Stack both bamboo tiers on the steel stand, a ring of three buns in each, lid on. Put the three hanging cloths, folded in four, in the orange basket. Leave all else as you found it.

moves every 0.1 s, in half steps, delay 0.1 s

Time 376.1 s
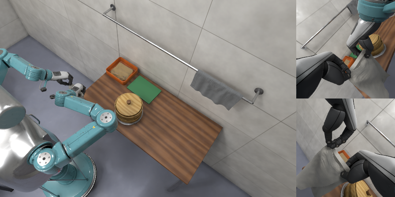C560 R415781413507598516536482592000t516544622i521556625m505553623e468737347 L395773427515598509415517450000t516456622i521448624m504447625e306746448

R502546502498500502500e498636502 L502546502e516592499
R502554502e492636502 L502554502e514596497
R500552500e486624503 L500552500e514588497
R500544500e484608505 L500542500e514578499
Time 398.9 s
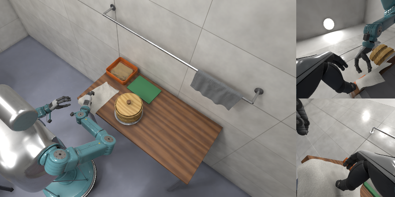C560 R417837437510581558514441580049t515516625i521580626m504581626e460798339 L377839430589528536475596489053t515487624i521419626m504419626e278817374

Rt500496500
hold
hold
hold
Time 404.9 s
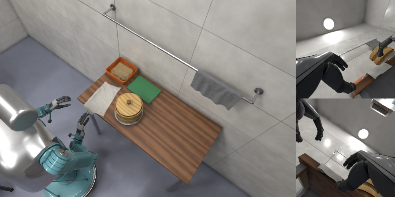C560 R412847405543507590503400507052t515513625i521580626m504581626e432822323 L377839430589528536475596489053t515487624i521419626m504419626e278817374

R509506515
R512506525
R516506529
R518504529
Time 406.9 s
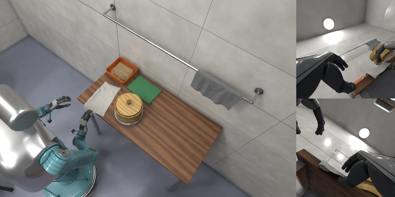C560 R416846412543508590503400507022t516528625i521564626m504565625e432821326 L377839430589528536475596489053t515487624i521419626m504419626e278817374

R496498496t500505500i500494500m500495500
R496498496i500495500m500495500
Rt499505500i500494500m500495500
R498498498t499505500i500494500m500495500
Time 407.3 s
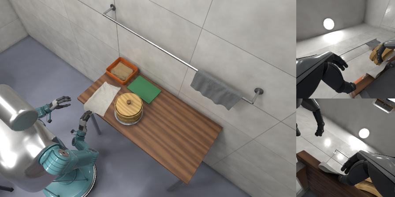C560 R415845411543508590503400507009t515534625i521557626m504558626e432821326 L377839430589528536475596489053t515487624i521419626m504419626e278817374

R500498498t500505500i500494500m500495500
R500500498t500505500i500494500m500494500
Rt500505500i500494499m500494500
Rt500505500i500494499m500494500
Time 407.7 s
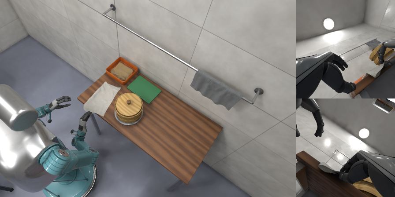C560 R415845411543508590503400507000t515538625i521551626m504552626e433821326 L377839430589528536475596489053t515487624i521419626m504419626e278817374

Rt500507499m500494499
Rt500508499
Rt501508497i499495498
Rt501515495i498491496m500496497
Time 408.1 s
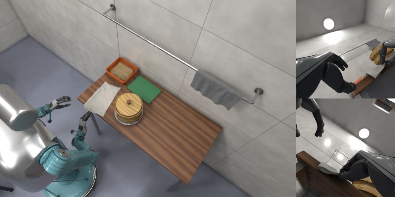C560 R415845411543508590503400507000t515538626i522550626m504549626e433821326 L377839430589528536475596489053t515487624i521419626m504419626e278817374

Rt502520492i498487494m501494496
Rt502522492m501494497
hold
hold
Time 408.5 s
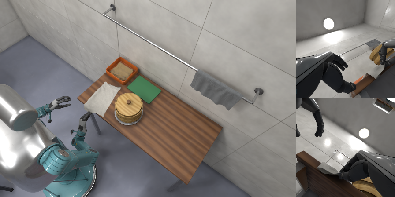C560 R415845411543508590503400507000t515539625i522549625m505548625e433821326 L377839430589528536475596489053t515487624i521419626m504419626e278817374

hold
R502492500498498500500
R502482502496498502500
R506474502494496502500
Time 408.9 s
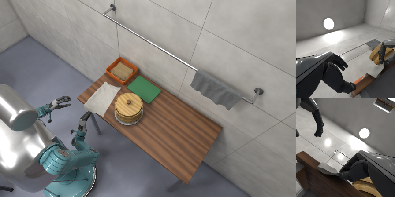C560 R415844411542509590504400508000t515539625i522549625m505548626e435820325 L377839430589528536475596489053t515487624i521419626m504419626e278817374

R508468502494496502500
R514468501492494504500
R516472501490494505500
R520472499490492503500
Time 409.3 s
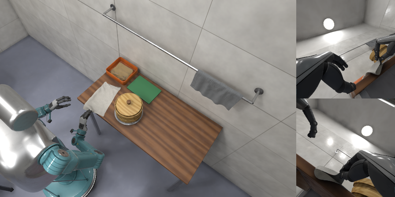C560 R418837411538516591506401515000t515539625i522550625m505548626e444818322 L377839430589528536475596489053t515487624i521419626m504419626e278817374

R524474497490490503500
R530476494490490505500
R532480492490490505500
R532484492490490503500
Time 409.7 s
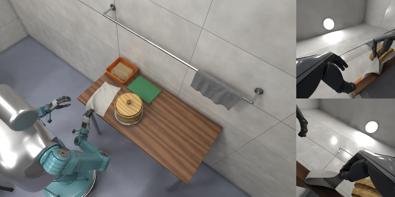C560 R423833410531524592508403523000t515539625i522550625m505548626e455812317 L377839430589528536475596489053t515487624i521419626m504419626e278817374

R532490494490488503500
R534496496488488505500t502520493
R536502496486490505500
R536504496486490503500
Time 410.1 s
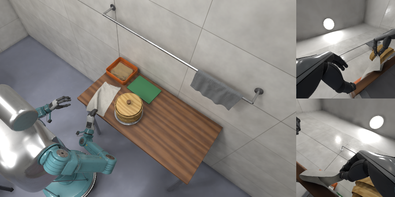C560 R430832409523533592508406532000t515540625i522550625m505549626e464806312 L377839430589528536475596489053t515487624i521419626m504419626e278817374

R534506498486490503500
R532510498486490503500
R528512498486492503500
R522516499486494503500e520478495
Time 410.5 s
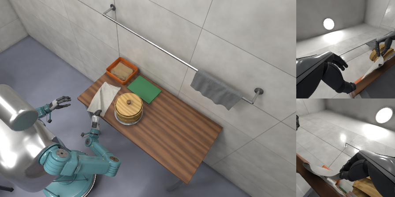C560 R437834409516543589507410542000t515540625i522550626m505549626e470800308 L377839430589528536475596489053t515487624i521419626m504419626e278817374

R518518499486496503500
R512518499490496503500
R508514500492498500500
R504508500
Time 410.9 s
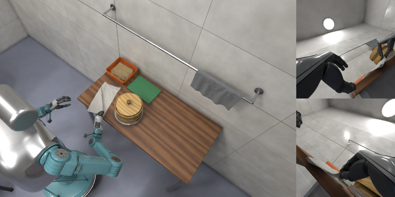C560 R439838408512550586507413549000t515540625i522550626m505549626e472798308 L377839430589528537475596489053t515487624i521419626m504419626e278817374

hold
hold
hold
L509504489500496500500
L523508479500492500500t501500500i500501500m500501500
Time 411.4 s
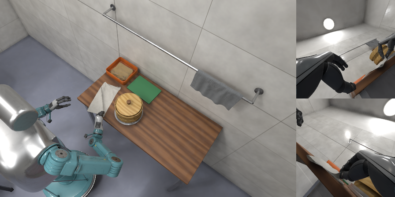C560 R440838408513550585507414550000t515540625i522550626m505549626e472798308 L377839429589528537475596489053t515487624i521419626m504419626e278817373

L534512468500488498500
L542514463500486498500t500499500
L548514459500484500500t500499500m500501500
L548512459502484500500
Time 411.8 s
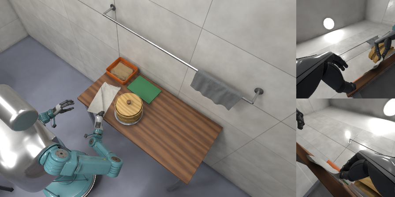C560 R439838408513550585507414550000t515540625i522550626m505549626e472798308 L387842421584527548477596486052t515487624i521420626m504420626e287820363

L548512461502484498500t500496500i500503500m500502500
L546510465500484498500t500499500i500501500m500501500
L531506478500490500500e521504491
Le484504533
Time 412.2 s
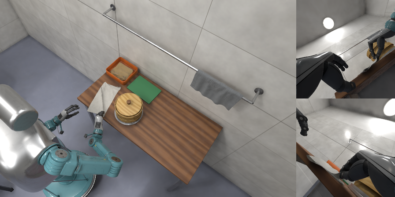C560 R440838408513550586507414550000t515540625i522550626m505549626e472798308 L394844415579526555479597485049t515485624i521421626m504421626e297822355

Le467504554
Le469502556
Le473502558
Le478500561
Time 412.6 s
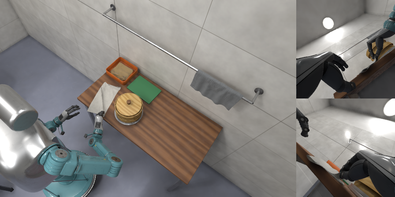C560 R439838408513550585507414550000t515540625i522550626m505549626e472798308 L394844415579526555479597485049t515485624i521421626m504421626e291822366

L500500500e482498563
Le488496565
L502502498e494498562
L519504489500494500500e518508525
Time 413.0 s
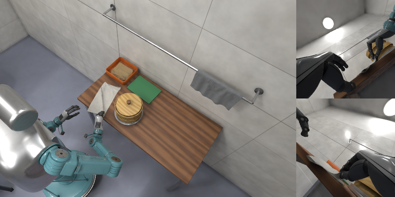C560 R439838408513550585507414550000t515540625i522550626m505549626e472798308 L395844415579526555479597485049t515485624i521421626m504421626e288822380

L541508477500488500500
R502500500 L550506473502486498500
L549506475502486498500i500501500m500501500
L539506482500490500500t500499500
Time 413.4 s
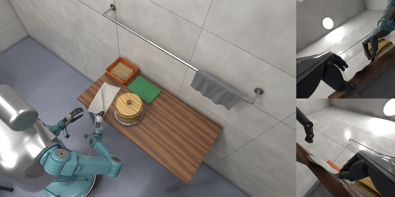C560 R440839408513550585507414550000t515540625i522550626m505549626e472798308 L403846410574524563482597484049t515485624i521421626m504421626e299826374

L527502488500492500500
L516500493
hold
hold
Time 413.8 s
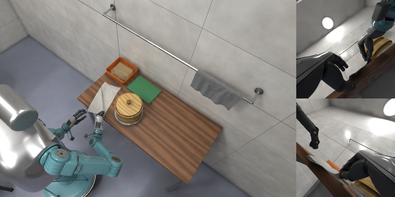C560 R440839408513550585507414550000t515540625i522550626m505549626e472798308 L407846409572524565482597483048t515485624i521422626m504422626e304826371

hold
L504500508
L511500515i500501500m500501500
L519500521t500499500
L524498525i500502500m500501500
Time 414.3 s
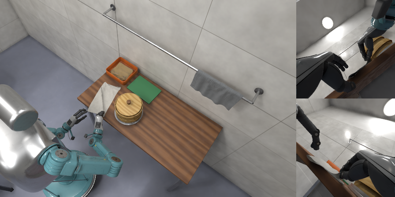C560 R440839408513550585507414550000t515540625i522550626m505549626e472798308 L409846411572524565482597483047t515485624i521422626m504422626e306827373

L524498525t500496500i500503500m500502500
L519498523t500499500i500501500m500501500
L515498517
L513498511
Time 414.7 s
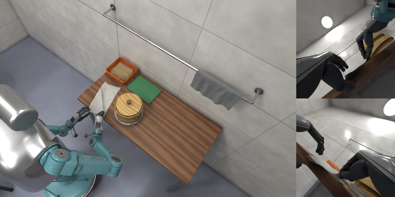C560 R440839408513550585507414550000t515540625i522550626m505549626e472798308 L413846416572524565482597483043t515482624i521424626m504424626e310827375

L506498508
hold
hold
Lt500498500i500504500m500503500
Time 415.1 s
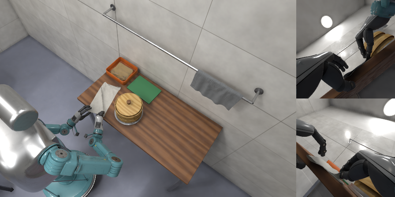C560 R440839408513550585507414550000t515540625i522550626m505549626e472798308 L415845417572524565482597483044t515483624i521424626m504424626e310827376

Li500503500m500501500
Lt500491499i500506499m500503499
Lt500497500i500501500m500502500
Lt500494499i500505499m500503499
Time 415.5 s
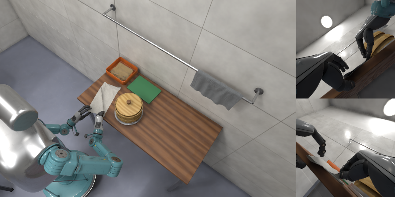C560 R440839408513550585507414550000t515540625i522550626m505549626e472798308 L414845417572524565482597483036t515478624i521428625m504426625e310827375

Lt500501500i500499500m500501500
Lt500499500i500502500m500502500
Li500500501m500500501
Lt500494499i500505499m500502499
Lt500501500i500501500m500501500
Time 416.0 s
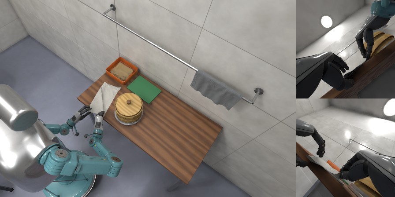C560 R440839408513550585507414550000t515540625i522550626m505549626e472798308 L414845417572524565482597483031t515476624i521431625m504428625e310827375

Lt500494499i500505499m500503499
Lt500501501i500499501m500501501
Lt500498500i500501500
Lt500492498i499506498m500503499
Lt500499500i500503500m500503500
Lt500502501i500499501m500501500
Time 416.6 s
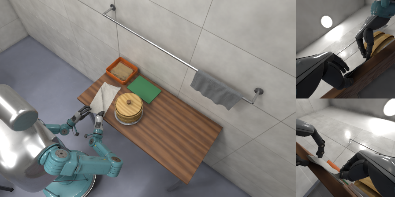C560 R440839408513550585507414550000t515540625i522550626m505549626e472798308 L414845417572524565482597483020t515470623i521436624m504432625e310827375

Lt500498500i500501500m500501500
Lt500500501i500500501m500503500
Lt500495499i500504499m500502499
Lt500501501i500499501m500501501
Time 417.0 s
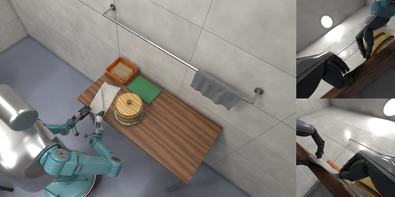C560 R440839408513550585507414550000t515540625i522550626m505549626e472798308 L414845417572524565482597483018t515469624i521437625m504435625e310827375

Lt500498499i500502499m500501500
Lt500493498i500505498m500502499
Lt500497500i500503500m500504500
Lt500499500i500501500m500501500
Lt501494498i500504499m500502499
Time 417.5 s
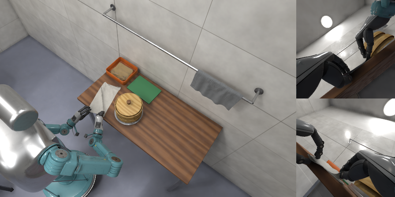C560 R440839408513550585507414550000t515540625i522550626m505549626e472798308 L414845417572524565482597483011t515465623i521440625m504437625e310827375

Lt500501501i500500501m500502500
Lt500498500i500502500m500502500
Lt499505502i500498501m500500501
Lt500499500i500502500
Lt501493498i500505498m500502499
Lt501485495i499510496m500505498
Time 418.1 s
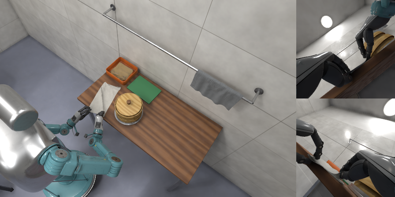C560 R440839408513550585507414550000t515540625i522550626m505549626e472798308 L414845417572524565482597483007t516463623i521443625m504439625e310827375

Lt501484494i499510496m500506498
hold
hold
Li500509497
L500502500m500503499
